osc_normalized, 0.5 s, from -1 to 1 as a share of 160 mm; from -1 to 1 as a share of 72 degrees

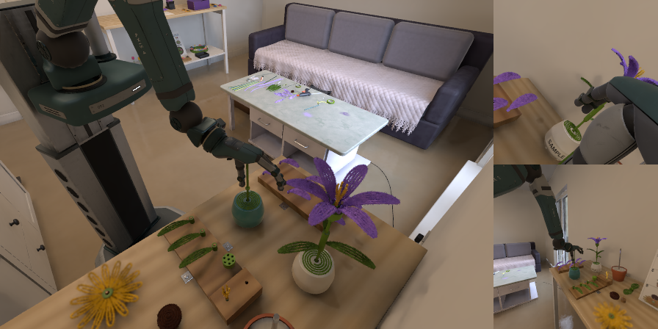R 649 -9 1001, 44 -3 -90, 90 -3 44, 96, tips 15 -12 123, 24 106 124, 6 106 125. Base. Camera 823 -403 1443, -35 66 -66, 88 47 -1

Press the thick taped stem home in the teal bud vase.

[-0.073, 0.003, 0.276, 0.002, 0.075, -0.003, -0.99, 0.000, 0.000, 0.000, 0.000, 0.000, 0.000, 0.000, 0.000, 0.000, 0.000, 0.000, 0.000]
